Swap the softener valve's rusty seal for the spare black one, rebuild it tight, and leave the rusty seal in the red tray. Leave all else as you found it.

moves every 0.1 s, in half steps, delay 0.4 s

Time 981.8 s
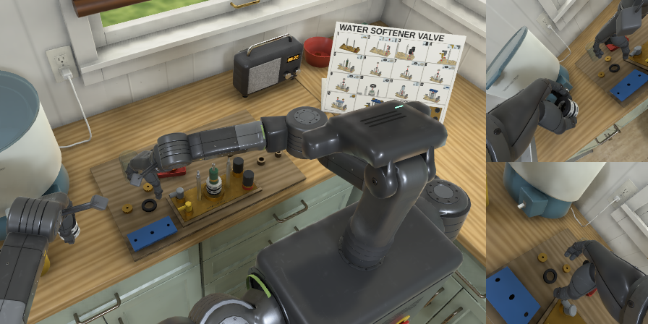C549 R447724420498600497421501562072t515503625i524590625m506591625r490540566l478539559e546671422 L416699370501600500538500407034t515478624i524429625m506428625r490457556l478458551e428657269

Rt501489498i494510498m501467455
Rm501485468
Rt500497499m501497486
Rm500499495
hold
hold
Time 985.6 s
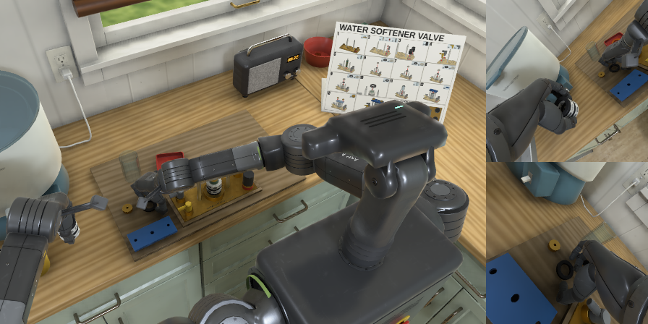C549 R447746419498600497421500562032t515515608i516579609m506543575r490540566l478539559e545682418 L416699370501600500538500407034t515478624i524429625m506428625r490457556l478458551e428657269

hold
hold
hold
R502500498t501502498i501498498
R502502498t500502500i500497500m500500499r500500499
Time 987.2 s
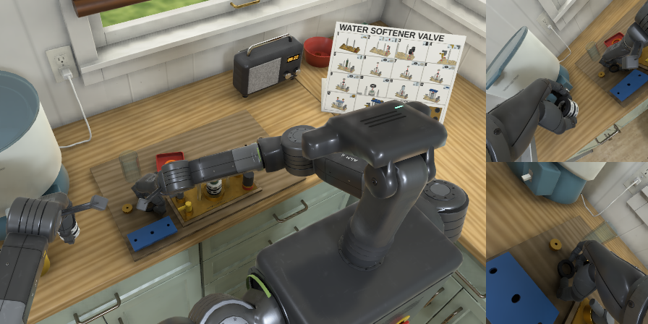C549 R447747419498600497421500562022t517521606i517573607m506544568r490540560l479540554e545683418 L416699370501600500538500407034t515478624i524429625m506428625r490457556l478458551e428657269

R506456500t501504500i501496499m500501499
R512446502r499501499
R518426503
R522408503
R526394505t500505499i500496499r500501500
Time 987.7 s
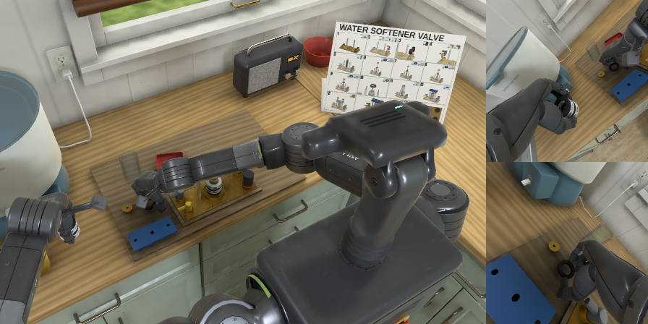C549 R448742419497600497421500562021t516522606i517572608m506544565r490541558l478541553e546680420 L416699370501600500538500407034t515478624i524429625m506428625r490457556l478458551e428657269

R532390505
R546396508500498500500e535450531
R564408514500492498500e551460536
R587434521500482498500
R603460527500472500500
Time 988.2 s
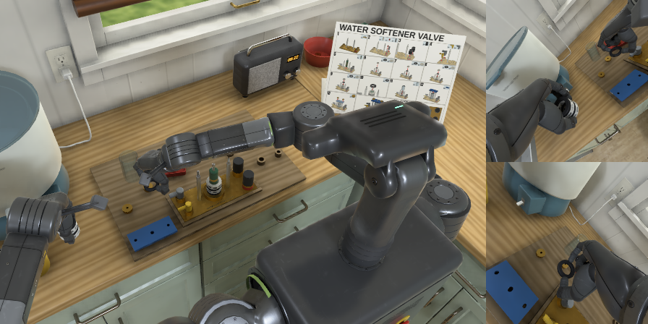C549 R454716421497600497421499562020t517523607i517571607m506545564r490542558l478541552e552667427 L416699370501600500538500407034t515478624i524429625m506428625r490457556l478458551e428657269

R613482528500466500500
R611492528500466498500
R599502525500472498500
R579512517500478498500 Lt501484496m500510496
R548530510500486498500
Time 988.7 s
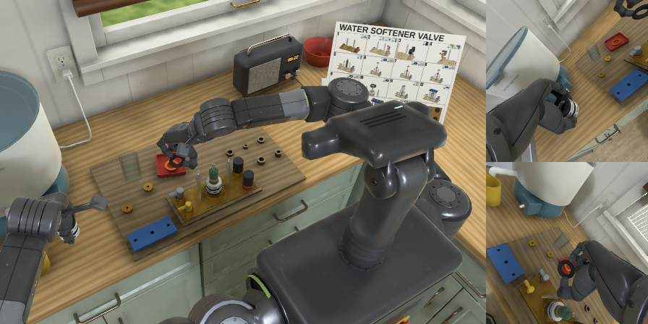C549 R478703427498600498410499544020t517523607i517571607m506545564r490542558l478541552e574661439 L417699370501600500538500407034t515478624i524429625m506428625r490457556l478458551e428657269

R520544505
R506546502
R502538500
R502530500
R504524500
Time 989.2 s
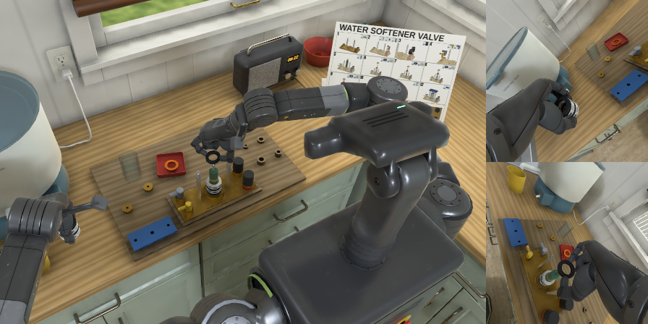C549 R492709430499600498405500532020t516523607i517571607m506545564r490542558l478541552e592664442 L417699370501600500538500407034t515478624i524429625m506428625r490457556l478458551e428658269

R504514500
hold
R502500500
hold
hold
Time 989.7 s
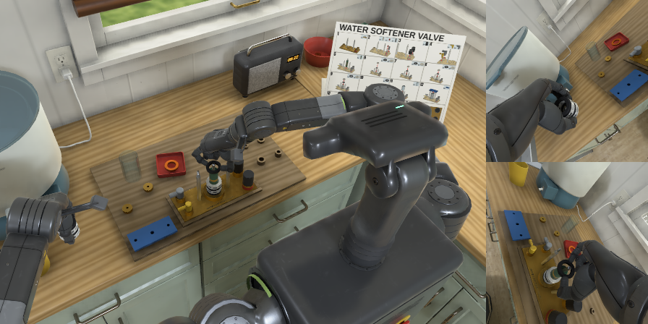C549 R492717430499600498405500532021t516522607i517572608m506545564r490542558l478541552e593669442 L416699370501600500538500407034t515478624i524429625m506428625r490457556l478458551e428658269

hold
hold
R502500504498498500500
R502504504t500503499i501496499m500500501
R502506502498500500500i501497499m500499502r500499501l501499501
R502508500r500499502
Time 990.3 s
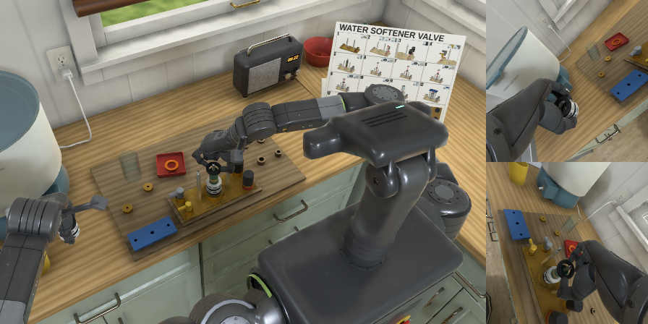C549 R492717430499600498405500532022t516522607i517572608m506545564r490542558l478541552e593669442 L416699370501600500538500407034t515478624i524429625m506428625r490457556l478458551e428658269

R502508500m500499502l501499502
R502508500i500497499m500500502
R504508500
R504506500
hold
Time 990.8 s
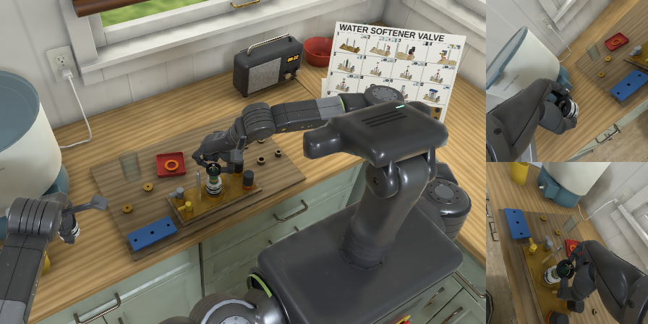C549 R491719431500600496405501531022t516521607i517572608m506544567r490541559l479540554e593670442 L416699370501600500538500407034t515478624i524429625m506428625r490457556l478458551e428658269

hold
hold
R502510500490500504500
R502524500482500507500
R504530502482500507500
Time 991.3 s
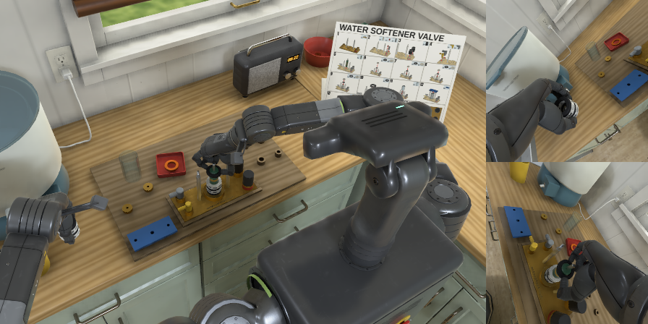C549 R492721431499600497405501531022t516521607i517572608m506544568r490541560l479540554e593671441 L416699370501600500538500407034t515478624i524429625m506428625r490457556l478458551e428658269

R504528502486500504500
R504526500488500504500
R504532500492500502500
R502516500
Rt500504498
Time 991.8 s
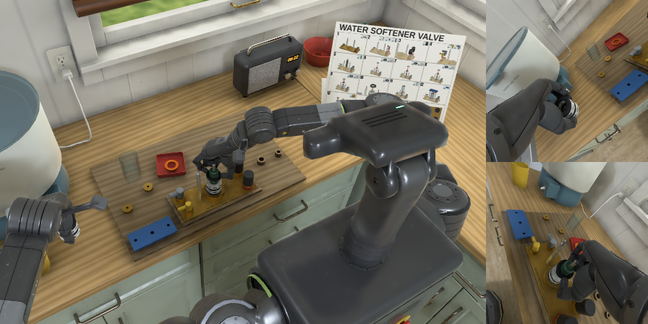C549 R491725431495599485405500531022t517521607i517572607m506544567r490541560l479540554e595675441 L417699370501600500538500407034t515478624i524429625m506428625r490457556l478458551e428658269

hold
R502500500
Rt500503499i501498499
Rt500501500i500499500
Rt500499500i499500500
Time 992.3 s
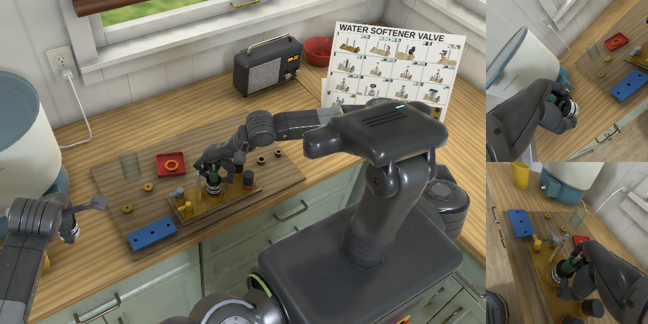C549 R492729431494598482405500531022t516521607i517572608m506544568r490541560l479540554e596678440 L416699370501600500538500407034t515478624i524429625m506428625r490457556l478458551e428658269

Rt500498500i500501500
Rt500497500i500502500
Rt500497501i500503500 Lt501483496m500508497
Rt499496501i499504500
hold
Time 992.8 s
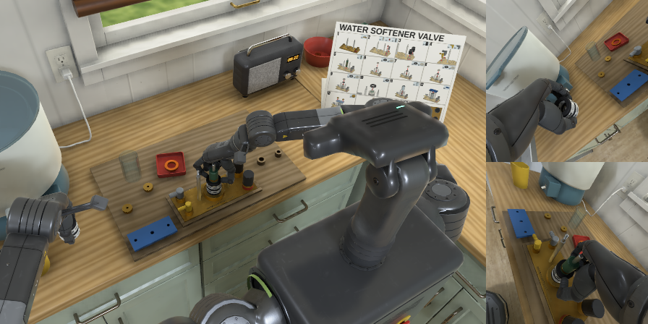C549 R491730431494598482405500531023t516521606i516573608m506544568r490541560l479540554e596678440 L416699370501600500538500407034t515478624i524429625m506428625r490457556l478458551e428658269

hold
hold
R504496500t500499500i500501500m500500501r500500501l500500501
R504482500m500500503r500500502l500500502
R502466500m500500505l500500503
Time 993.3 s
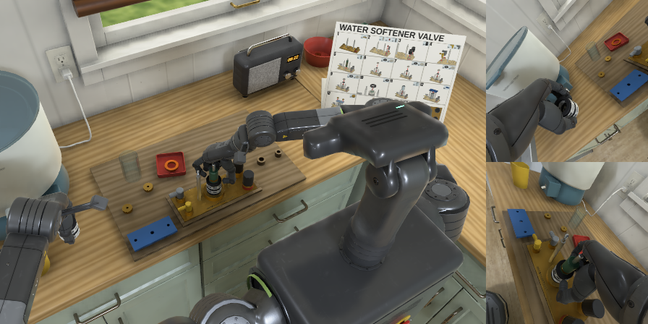C549 R491730431494598482405500531030t516516607i516577608m506544568r490541560l479540554e596678440 L416699370501600500538500407034t515478624i524429625m506428624r490457556l478458551e428658269

R502448500r500500502l500500502
R502436498m500500503r500500502l500500502 L504498500
R502424500m500500502r500500502 L512498506500502500500
R504416500r500500502 L522498513500504500500
R512408504r500500502l500499501 L533496525500506500500
R524408511 L541496531500508500500
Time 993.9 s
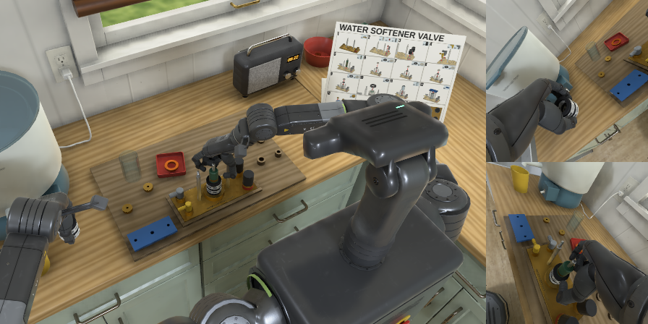C549 R491720431494598482405500531031t516515607i516578608m506544573r490541563l478540557e596673441 L416699370501600500538500407034t515478624i524429625m506428624r490457556l478458551e428658269

R551426524r500499501 L551498538500510502500
R575452536r500499501l501500501 L560498546502512502500
R591466543 L568498552502512500500
R594466545 L572498554500512500500
R592466545500504498500 L572498554500514500500e488462566
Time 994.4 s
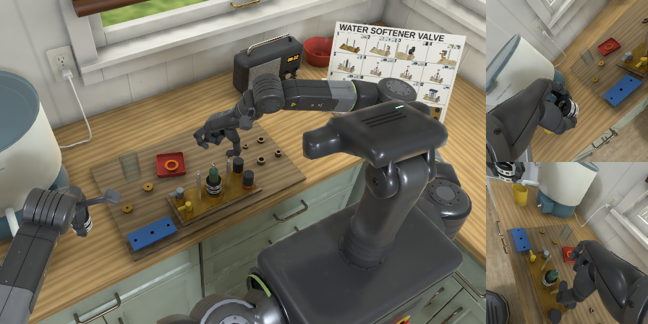C549 R498698434494598482405500531031t516515607i516578608m506544574r490541565l478539559e600663442 L426699378500600500531500405034t515478624i524429625m506428624r490457556l478458551e426654275

R589464543502510498500 L570498554500514500500
R589462543506520496500 L570498554502514500500
R587462543508528494500 L572500554502514500500
R585460543510532492500 L572498554502514500500
R585458543510532492500 L570498554500514500500e507472580
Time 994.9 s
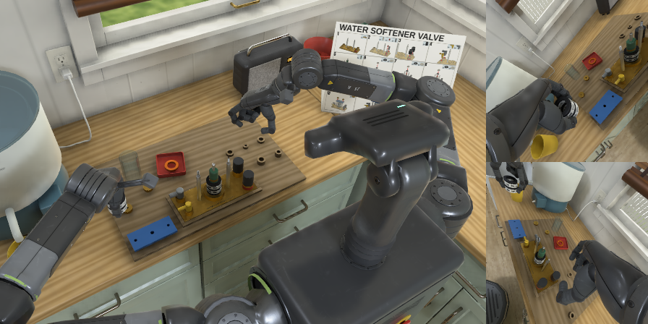C549 R519690445494598483406500535031t516515607i516578608m506544574r490540566l479539560e622660439 L442699391500600500521500402034t515478624i524429625m506428624r490457556l478458551e422645292

R585458543510532494500e553476472 L570498554500514500500e511474582
R583458541510532494500 L568498554502514500500e515478580
R575462538510528494500 L570498552502514500500
R565470532508524494500 L568500552502514500500
R549474524506518494500 L570498554502514500500
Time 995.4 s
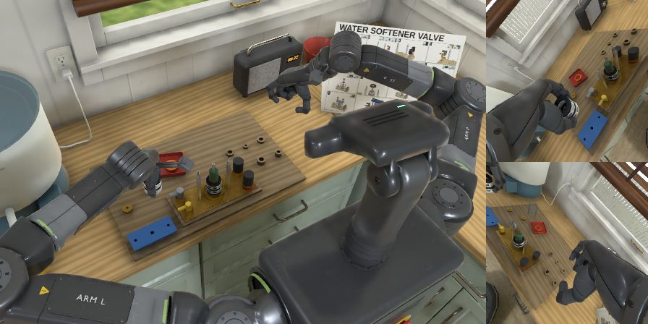C549 R542680457496600492419501559031t516515607i516578608m506544574r490540566l479539560e638655432 L460700405500600500508500400034t515478624i524429625m506428624r490457556l478458551e423639313

R533482515504512496500 L566498552502514500500
R516488505504506498500 L566498550500514500500
R504494500 L562498548500512500500e536492569
L555502542502510500500e534494559
R498498496500500500500 L543508533502510500500
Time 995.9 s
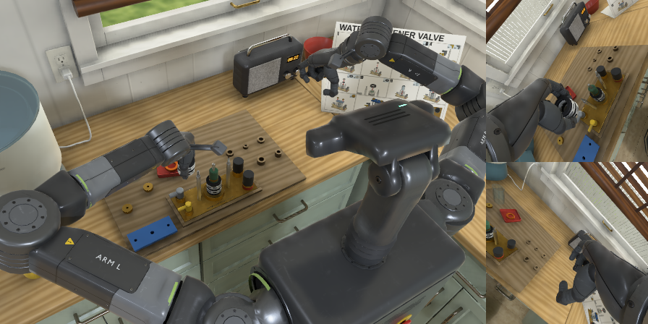C549 R558673466500600499433500574031t516515607i516578608m506544574r490540566l479539560e645652428 L480700421500600501494501400034t515478624i524429625m506428624r490457556l478458551e429636334

L527522519
L510536506
L502542500
L500538498
L498528496
